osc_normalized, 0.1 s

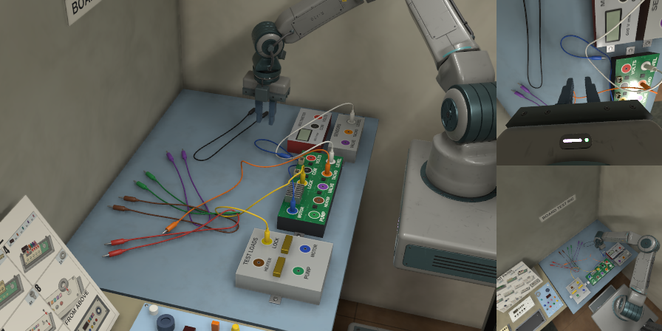R 536 -220 129, 0 -4 -100, -100 7 0, 22. Base. Camera 215 1172 1008, 21 -78 -58, -96 -26 1

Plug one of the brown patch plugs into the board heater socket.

[0.073, 0.067, -0.011, -0.060, -0.003, 0.102, 0.61, 0.000, 0.000, 0.000]
